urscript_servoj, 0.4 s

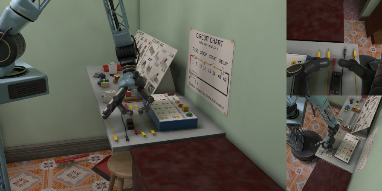R joints 32 36 12 130 -74 47 -110, 441 -330 86, -24 -55 -80, -92 40 0, 20, tips 0 -23 158, 30 125 157, 0 20 160, -30 123 159. Torso joints 567. Camera -226 -1225 565, 58 74 -34, 79 -62 0
servoj([0.5669, 0.6229, 0.2176, 2.2714, -1.2969, 0.8127, -1.9283])
rq_move(222)
set_thumb([0.000, -0.023, 0.158])
set_index([0.030, 0.125, 0.157])
set_middle([0.000, 0.020, 0.160])
set_ring([-0.030, 0.123, 0.159])
set_torso([0.567])

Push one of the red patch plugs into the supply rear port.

servoj([0.5257, 0.7315, 0.2029, 2.2710, -1.4179, 0.8130, -1.8286])
set_middle([0.000, 0.021, 0.160])
set_ring([-0.030, 0.126, 0.156])
